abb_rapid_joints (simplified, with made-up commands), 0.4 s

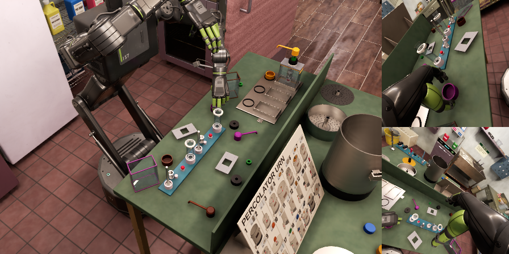R joints 125 8 -78 89 -93 102 -100, 423 54 448, 0 0 -100, 100 0 0, 96, tips 15 -12 123, 21 106 124, 4 106 125, -13 107 122, -28 104 102. L joints 26 62 -46 123 59 -53 1, 387 192 31, 1 0 -100, -66 75 -1, 56, tips 15 -13 125, 24 -83 126, 6 -83 125, -10 -40 65, -21 -39 59. Torso joints 395. Base. Camera 1033 -721 1066, -45 52 -73, 76 65 -1
T_ROB_R: MoveAbsJ [124.5,7.7,-77.6,88.7,-92.8,102.0,-99.7], v10, fine, tool0;
T_ROB_R: g_MoveTo 96.0;
T_ROB_R: Set_thumb [14.9,-12.0,123.1];
T_ROB_R: Set_index [21.1,105.6,124.2];
T_ROB_R: Set_middle [3.9,106.3,125.3];
T_ROB_R: Set_ring [-12.6,106.7,121.6];
T_ROB_R: Set_little [-28.2,104.3,102.2];
T_ROB_L: MoveAbsJ [26.5,62.1,-46.3,122.9,59.1,-52.8,1.1], v10, fine, tool0;
T_ROB_L: g_MoveTo 55.6;
T_ROB_L: Set_thumb [15.1,-12.7,124.5];
T_ROB_L: Set_index [23.8,-83.3,125.5];
T_ROB_L: Set_middle [5.8,-83.3,125.4];
T_ROB_L: Set_ring [-10.0,-40.4,65.4];
T_ROB_L: Set_little [-21.1,-39.4,59.2];
Set_torso [394.6];
Set_base [0.0,0.0,0.0];

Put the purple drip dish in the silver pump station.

T_ROB_L: MoveAbsJ [25.5,61.6,-46.8,121.9,58.2,-51.5,0.5], v30, fine, tool0;
T_ROB_L: g_MoveTo 53.8;
T_ROB_L: Set_thumb [15.1,-12.3,124.5];
T_ROB_L: Set_index [23.8,-81.3,125.5];
T_ROB_L: Set_middle [6.8,-81.3,125.4];
T_ROB_L: Set_ring [-9.9,-40.1,66.3];
T_ROB_L: Set_little [-21.0,-39.6,59.1];
Set_base [0.0,-0.2,0.0];
